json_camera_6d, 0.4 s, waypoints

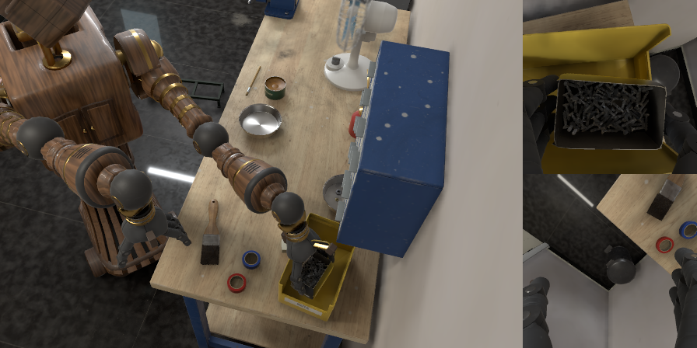R -245 166 1060, -2 59 81, 86 -40 31, 126, tips 0 -75 145, 23 74 147, 0 74 147, -23 74 147. L 133 255 1221, 31 75 58, -56 64 -53, 102, tips 0 58 146, 23 -58 147, 0 -62 147, -23 -63 147. Camera 1253, 1 -59 -81
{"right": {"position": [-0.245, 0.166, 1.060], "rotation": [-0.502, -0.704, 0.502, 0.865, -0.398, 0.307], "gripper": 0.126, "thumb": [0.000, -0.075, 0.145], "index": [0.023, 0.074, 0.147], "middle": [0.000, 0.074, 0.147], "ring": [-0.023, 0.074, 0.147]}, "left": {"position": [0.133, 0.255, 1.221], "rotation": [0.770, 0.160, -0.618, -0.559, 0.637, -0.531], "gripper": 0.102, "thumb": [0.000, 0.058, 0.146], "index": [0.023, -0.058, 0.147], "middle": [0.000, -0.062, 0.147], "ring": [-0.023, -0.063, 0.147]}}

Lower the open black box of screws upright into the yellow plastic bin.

{"right": {"position": [-0.246, 0.165, 1.060], "rotation": [-0.502, -0.704, 0.503, 0.865, -0.398, 0.306], "gripper": 0.126, "thumb": [0.000, -0.075, 0.145], "index": [0.023, 0.074, 0.147], "middle": [0.000, 0.074, 0.147], "ring": [-0.023, 0.074, 0.147]}, "left": {"position": [0.156, 0.262, 1.266], "rotation": [0.796, 0.140, -0.589, -0.519, 0.659, -0.544], "gripper": 0.089, "thumb": [0.000, 0.035, 0.146], "index": [0.023, -0.046, 0.148], "middle": [0.000, -0.051, 0.149], "ring": [-0.023, -0.052, 0.149]}}
